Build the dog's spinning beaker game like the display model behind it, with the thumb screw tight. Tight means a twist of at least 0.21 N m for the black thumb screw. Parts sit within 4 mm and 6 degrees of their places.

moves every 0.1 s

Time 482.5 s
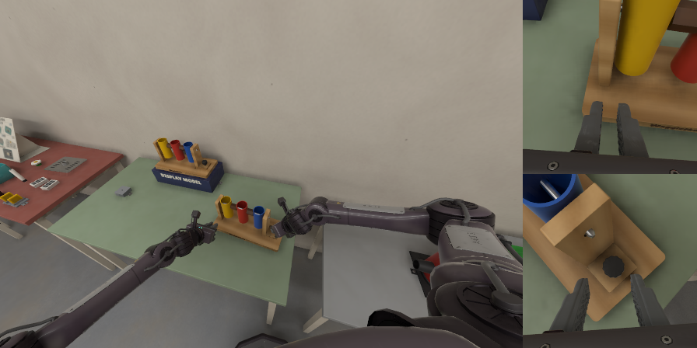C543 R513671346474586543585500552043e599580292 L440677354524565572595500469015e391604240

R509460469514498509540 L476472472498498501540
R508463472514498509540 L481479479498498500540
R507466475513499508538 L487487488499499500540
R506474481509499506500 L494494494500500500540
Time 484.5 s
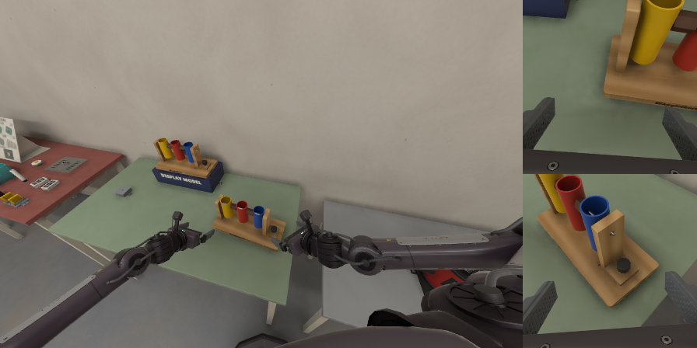C543 R518650331460567562584500555110e615567276 L431667345521567571596500471110e381598231

hold
hold
hold
hold
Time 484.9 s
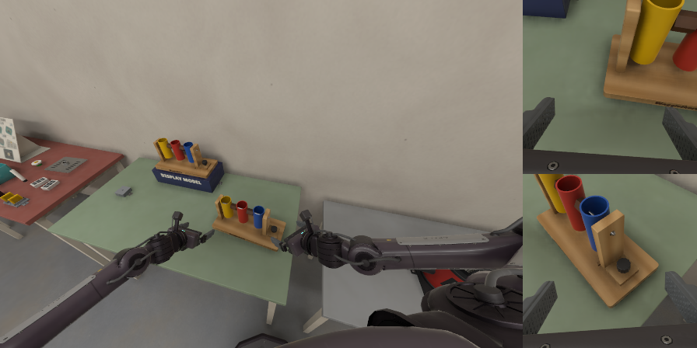C543 R518650331460567562584500555110e615567276 L431667345521567571596500471110e381598231

hold
hold
hold
hold
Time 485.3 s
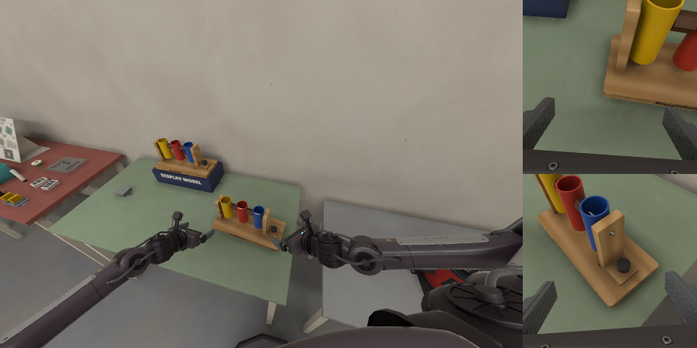C543 R518650331460567562584500555110e615567276 L431667345521567571596500471110e381598231

hold
hold
hold
hold
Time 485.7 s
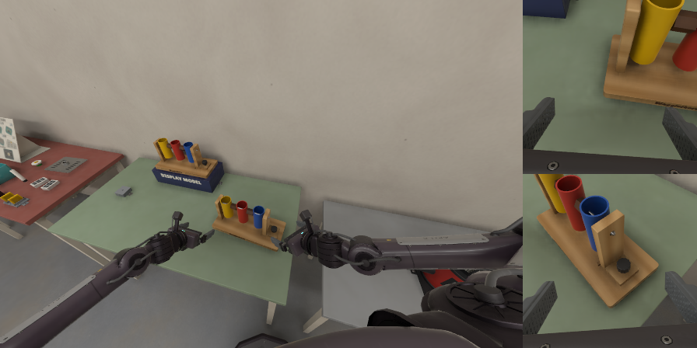C543 R518650331460567562584500555110e615567276 L431667345521567571596500471110e381598231

hold
hold
hold
hold
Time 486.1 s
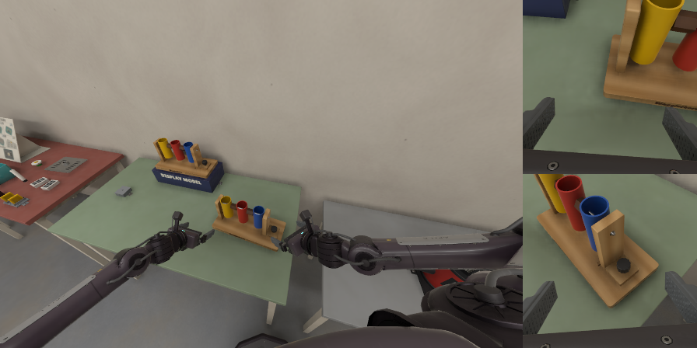C543 R518650331460567562584500555110e615567276 L431667345521567571596500471110e381598231

done
